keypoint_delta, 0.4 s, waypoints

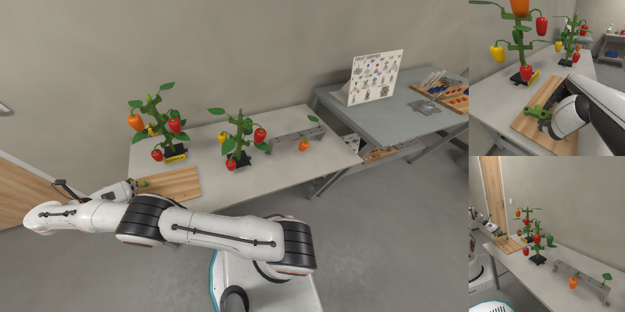R -511 715 338, -17 86 49, 91 -6 42, 12, tips 22 41 177, 22 85 178, 10 64 89, -14 61 80, -31 60 72. Base. Camera 801, 0 80 60, 100 0 0

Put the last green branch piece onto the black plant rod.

R577407526560505511540501495t502513497i501489497m500500500r500500500l501499500
